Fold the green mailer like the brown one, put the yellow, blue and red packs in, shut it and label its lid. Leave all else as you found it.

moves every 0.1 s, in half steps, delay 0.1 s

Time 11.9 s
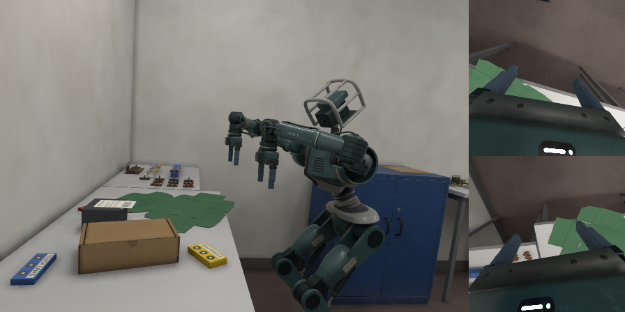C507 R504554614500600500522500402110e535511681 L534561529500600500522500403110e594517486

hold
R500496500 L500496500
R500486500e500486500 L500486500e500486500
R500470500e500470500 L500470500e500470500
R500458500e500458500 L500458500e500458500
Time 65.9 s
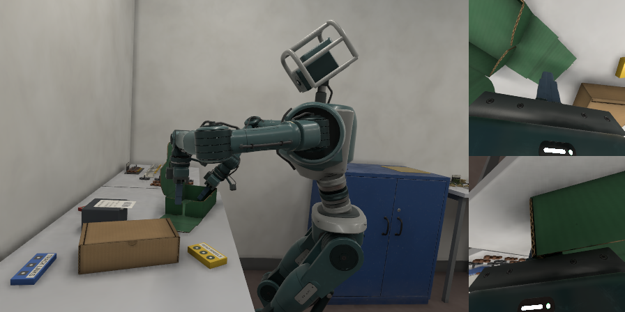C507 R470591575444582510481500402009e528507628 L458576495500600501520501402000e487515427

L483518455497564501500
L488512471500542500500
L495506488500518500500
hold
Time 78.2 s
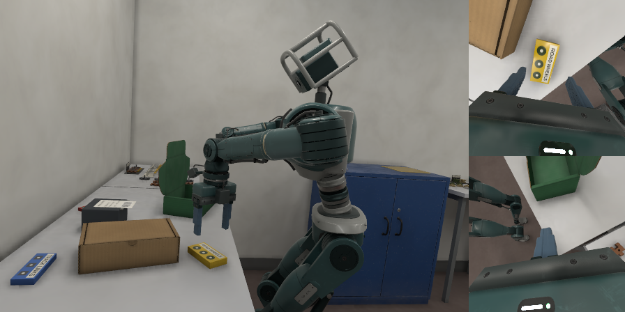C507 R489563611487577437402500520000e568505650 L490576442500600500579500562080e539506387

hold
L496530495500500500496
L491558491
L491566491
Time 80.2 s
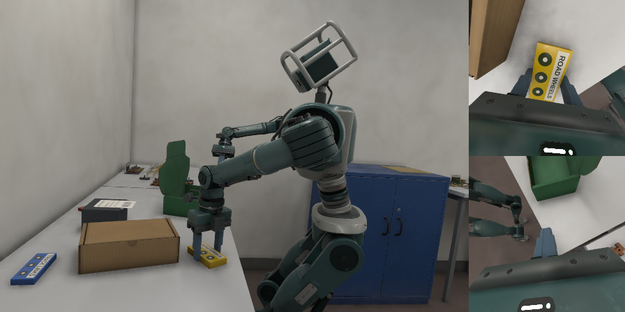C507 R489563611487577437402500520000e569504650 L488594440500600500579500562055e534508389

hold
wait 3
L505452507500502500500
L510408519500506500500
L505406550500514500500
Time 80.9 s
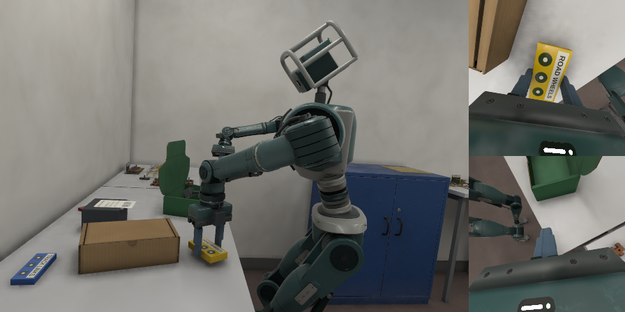C507 R489563611487577437402500520000e569505650 L489587441500600500579500561054e535507388

L493428582500522500500
L482450603500526500500e401514538
L478462610500526500500e385508555
L478472615500526500500
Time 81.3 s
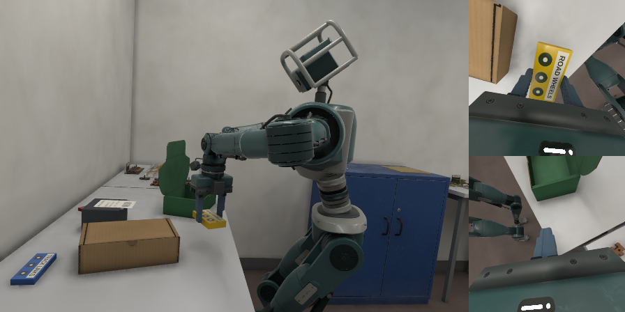C507 R489563611487577437402500520000e569504650 L486573459500600500588500547054e525509392

L478478615500524500500
L478482615500524500500
L478486615500526500500
L479490618502526501500
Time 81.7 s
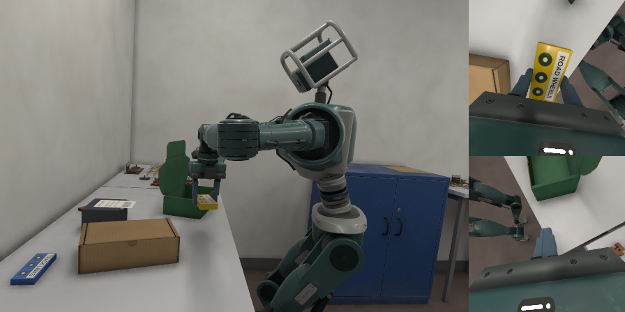C507 R489563611487577437402500520000e569504650 L481569483500600500595500530054e501510408

L479494618502526501500e430496606
L479498618502526501500
L479500618500526500500
L479506616500526500500
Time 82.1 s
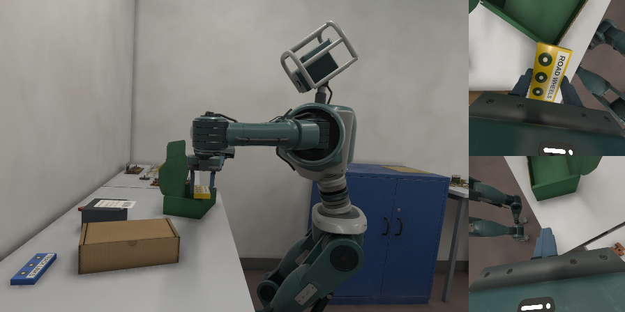C507 R489563611487577437402500520000e569505650 L476568509500600500599500512054e485510431

L479510616502526501500
L481514617502526501500
L481514617502526501500
L480516614502524501500
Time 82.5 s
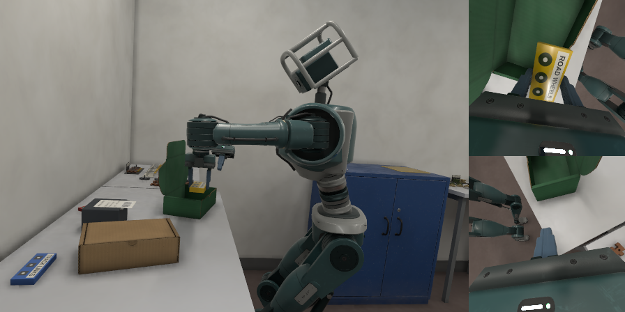C507 R489563611487577437402500520000e569505650 L471570534501600500600499492054e478511456

L482514603501522503500
L488508566501514503500
L493504526502506501500
R500500500 L496502503
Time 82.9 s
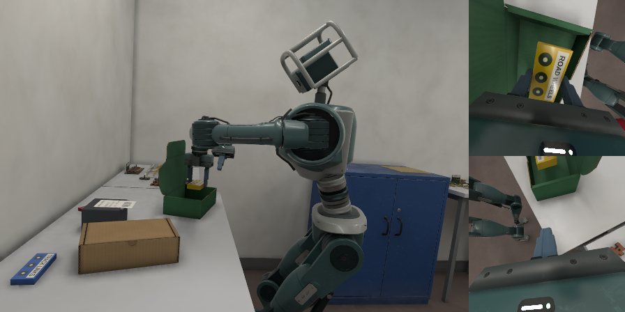C507 R489563611487577437402500520000e569505650 L468572552500600500598500479054e479513477

L498500499
hold
hold
hold
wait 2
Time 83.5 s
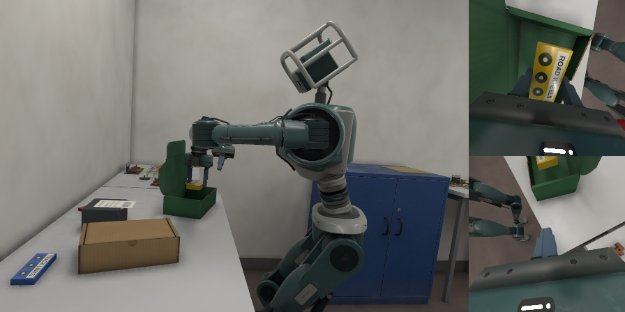C507 R489563611487577437402500520000e569505650 L468572551500600501598500479054e479513477

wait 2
L501526498
L500552500
L500566500
L499562502
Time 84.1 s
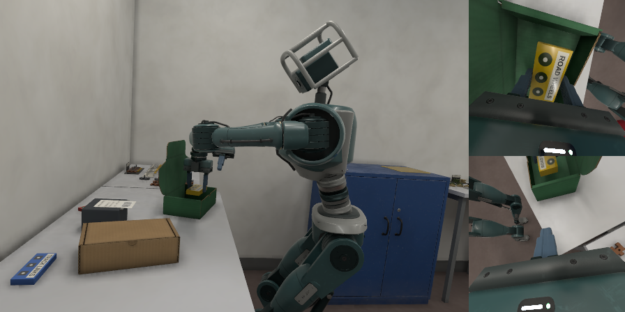C507 R489563611487577437402500520000e569505650 L468579551500600500598500479054e480516477

L500558500
L500552500
L498538499
L500526500500500500512
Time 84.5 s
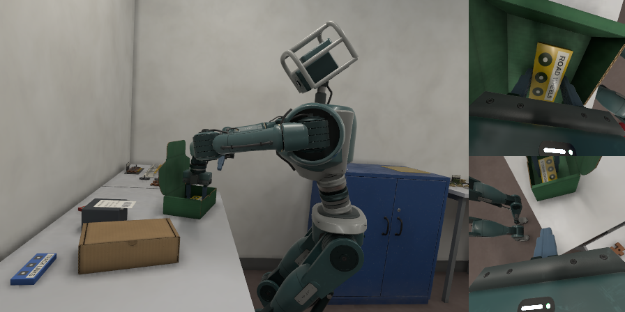C507 R489563611487577437402500520000e569505650 L468592551500600500598500479054e481522478

L500512500
hold
hold
L500494500
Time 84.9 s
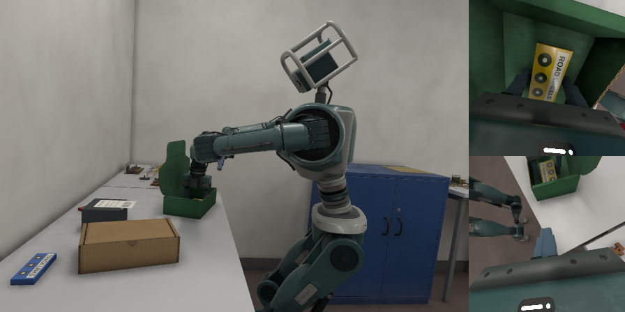C507 R489563611487577437402500520000e569505650 L468594551500600500598500479066e481524479

L500468500
L500440500
L500426500
L500424496500500500505
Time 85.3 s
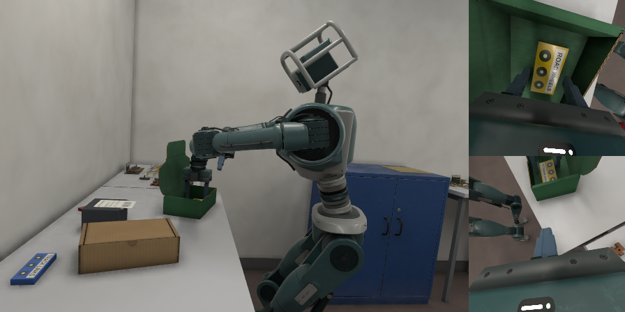C507 R489563611487577437402500520000e569505650 L468585551500600500598500479066e480520478

L499412481
L494404460500496500500
L486424425500492500500
L479456394498492499500
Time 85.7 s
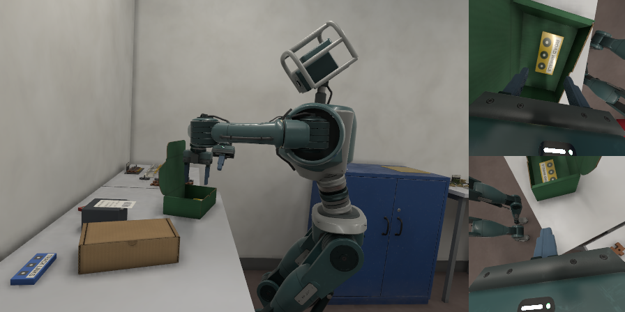C507 R489563611487577437402500520000e569505650 L467567545499600501598501481071e478511473

L474478378498492499500
L473488375500490500500
L472494377500490500500
L469496379499490497500
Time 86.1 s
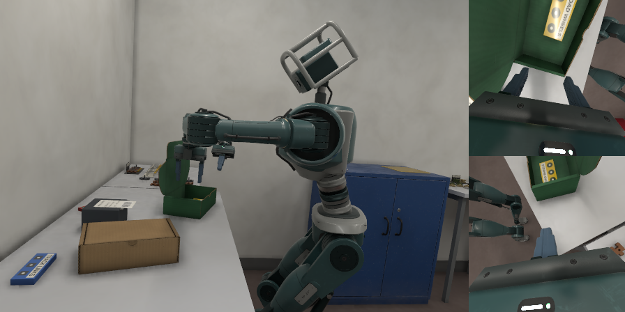C507 R489563611487577437402500520000e569505650 L462562520499600501599501488071e479508449

L463500378499490497500
L460502379500490500500
L457504380499490502500e541496418
L454504381499490502500e540490428
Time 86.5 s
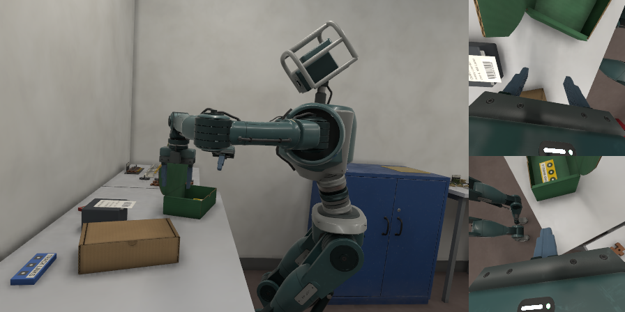C507 R489563611487577437402500520000e569505650 L454562493500600501600500495071e486508428

Re498494499 L453506383498490499500
L451508383498490499500
L448508384500492500500
L448510384500492500500
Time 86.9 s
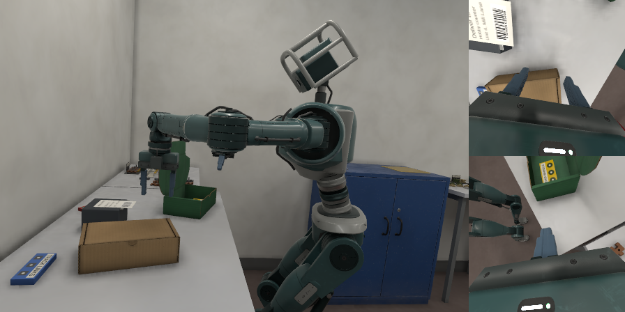C507 R489563611487577437402500520000e568504650 L445563468500600500600500502071e495507414

L447510386499490502500
L447510386499490502500
L446510383499490502500
L446510383500490500500
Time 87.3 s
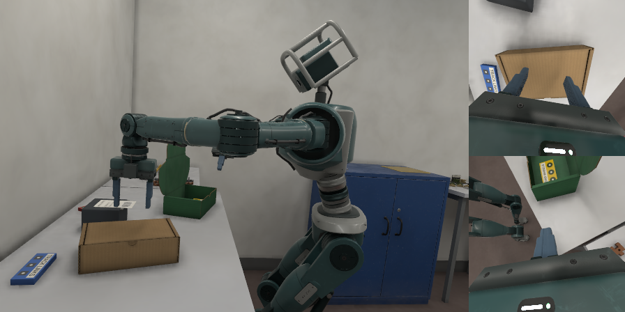C507 R489563611487577437402500520000e568504650 L434565443500600501600500509071e500508408

L447510386500490500500
L450508394499490502500
L469506434
L489502478
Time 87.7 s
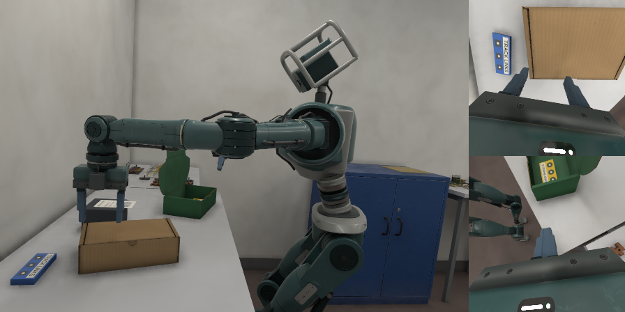C507 R489563611487577437402500520000e568504650 L424567419500600501599500516071e499509410

hold
hold
hold
hold
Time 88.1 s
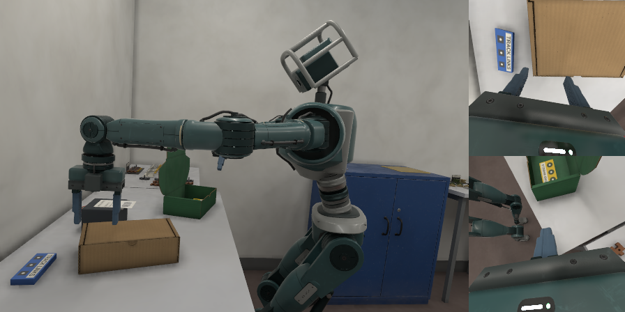C507 R489563611487577437402500520000e568504650 L424567419500600501599500516071e498509410

hold
L499500502
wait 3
B504502500
B514506500
B529513500
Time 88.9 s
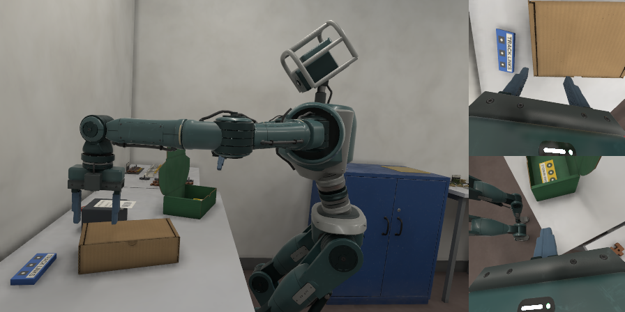C507 R488563611487577437402500520000e568504650 L423567419499600500599501516071e498509410

L496504500 B541519501
B548522501
B547521501
B539517500
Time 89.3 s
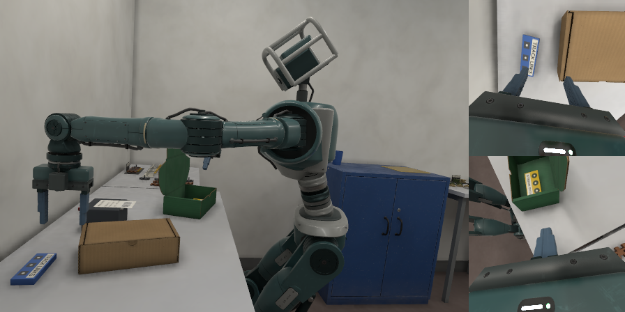C507 R468563607487577437402500520000e551504647 L403567415499600501599500516071e481509407

B526511500
B511505500
hold
hold
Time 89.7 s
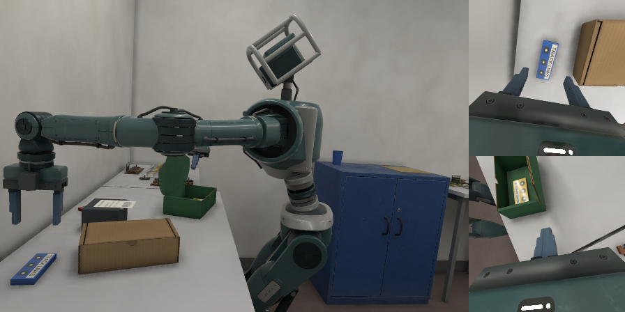C507 R458563605488577437402500520000e537504645 L393568413500600501599500516071e468509405

hold
hold
hold
hold
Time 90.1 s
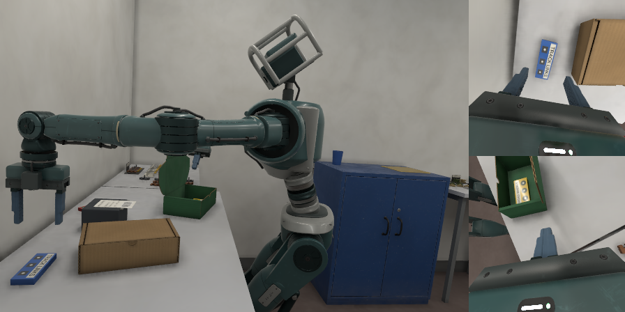C507 R459563605487577437402500520000e538504645 L394567413499600501599500516071e469509405

L499532497500500500496
L496564495
L494578494498500499496
L494574494
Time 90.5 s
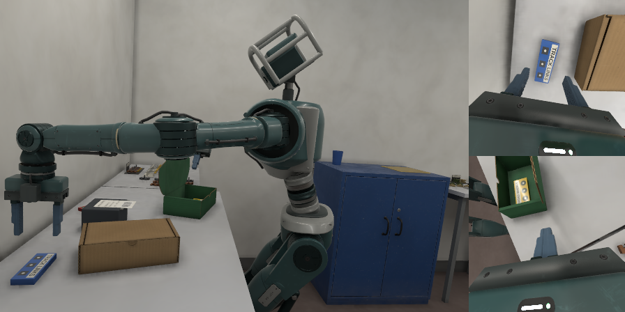C507 R459563605487577437402500520000e538504645 L393576413500600500599500516063e468512406

L496572495500500500496
L497564496
L498552499
L500540500
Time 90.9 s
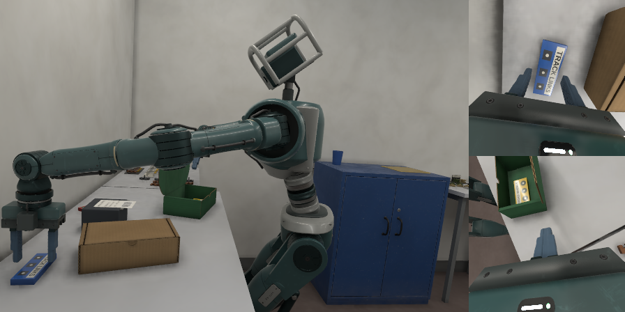C507 R458563605487577437402500520000e538504645 L393590412500600500599500516059e466518409

L500522500
hold
hold
L500498500500500500496
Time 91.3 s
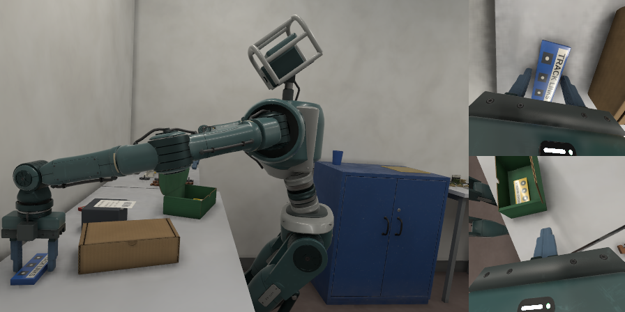C507 R458563605487577437402500520000e538504645 L393594412500600500599500516059e465520411

hold
L500500500500500500496
hold
L500500500500500500496
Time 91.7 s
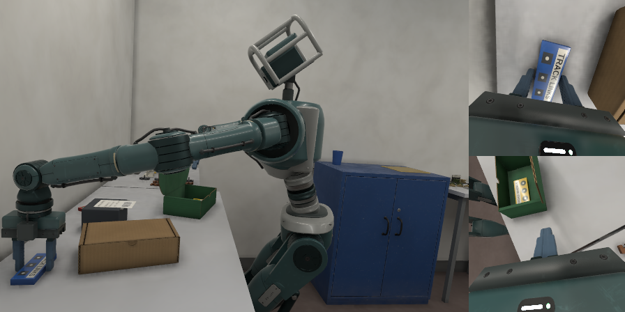C507 R459563605487577437402500520000e538504645 L393594412500600500599500516051e465520411

hold
L500500500500500500496
hold
L500500500500500500496
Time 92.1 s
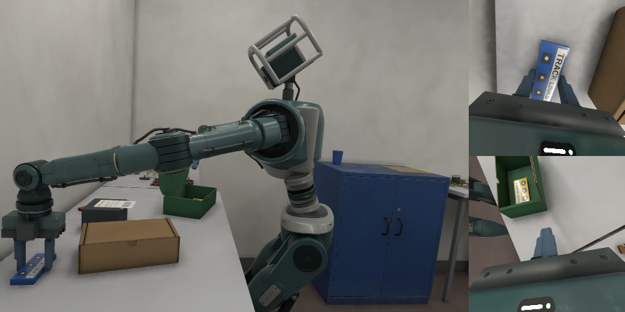C507 R458563605487577437402500520000e538504645 L393594412500600500599500516045e465520411

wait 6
L501500498
hold
hold
hold
L504450500
L513402505
L529384522500502500500
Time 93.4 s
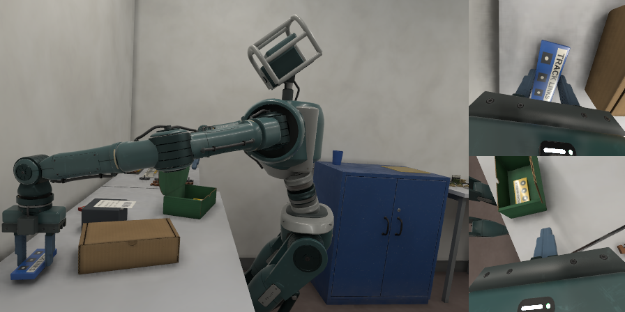C507 R458563605487577437402500520000e538504645 L393588412500600500599500516045e466518409

L546402542500506500500
L561428564500508500500
L572450579501508498500
L578466589501508498500
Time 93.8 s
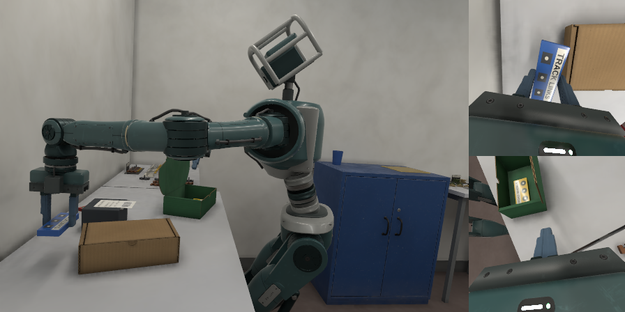C507 R458563605487577437402500520000e538504645 L403569422499600500599501512045e474510400

L580476592501508498500
L580482592501508498500
L579486594501508498500e506490494
L579490594501508498500
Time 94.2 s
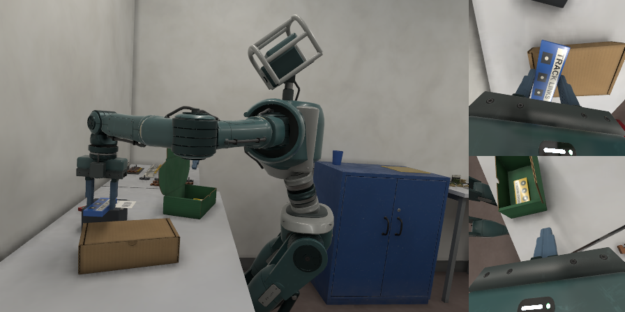C507 R458563605487577437402500520000e538504645 L419564441499600500600501507045e479509396

L578492596501508498500
L577494598501508498500
L574496600501508498500
L571498601501508498500
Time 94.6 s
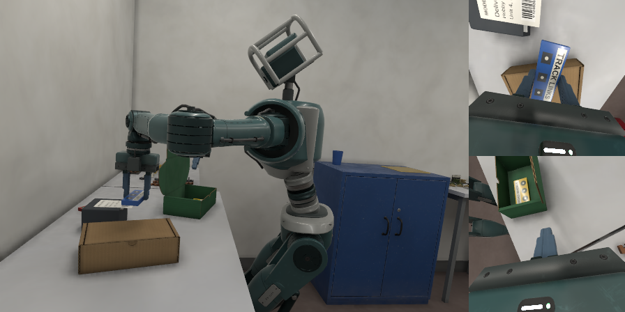C507 R458563605487577437402500520000e538504645 L436563462499600500600501501045e477508398

L568500602501508498500
L565502604501508498500e442502567
L559504606501508498500e439498576
L554506608500508500500
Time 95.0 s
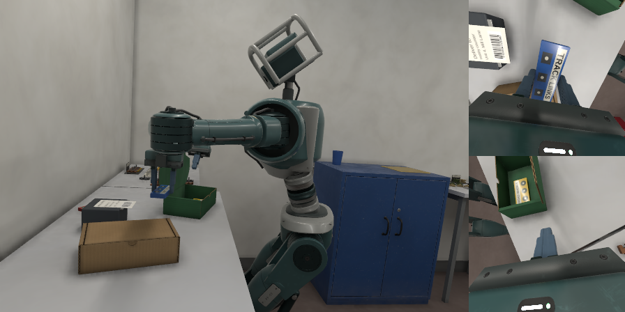C507 R458563605487577437402500520000e538503645 L449563484500600500600500495045e466509408

L548508609500508500500
L542510613501510498500
L537514614501508498500
L530516613502508501500
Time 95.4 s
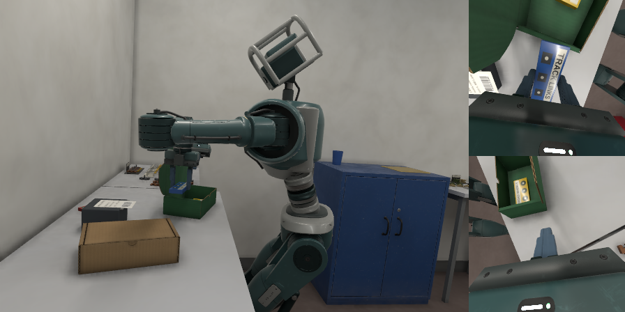C507 R458563605487577437402500520000e538504645 L459565508500600500599500488045e453511430

L528518614502508501500
L524520617502508501500
L524520617500508500500
L522520613500508500500
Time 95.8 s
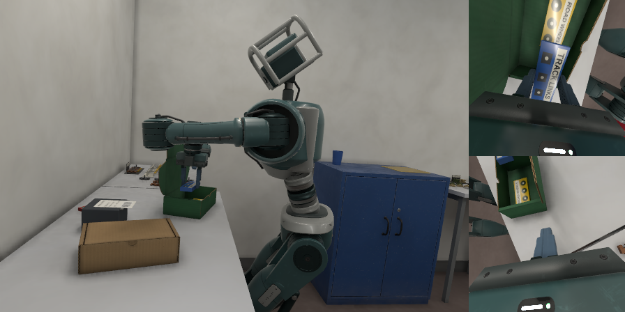C507 R458563605487577437402500520000e538504645 L464569533500600500599500483045e448514456

L520518603502508501500
L512510567
L505504530
hold
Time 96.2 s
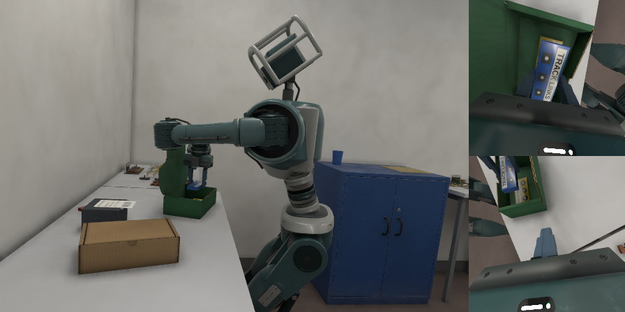C507 R459563606487577437402500520000e538504645 L468572551500600500598500479045e451516477

hold
hold
hold
L498528499
L498558499
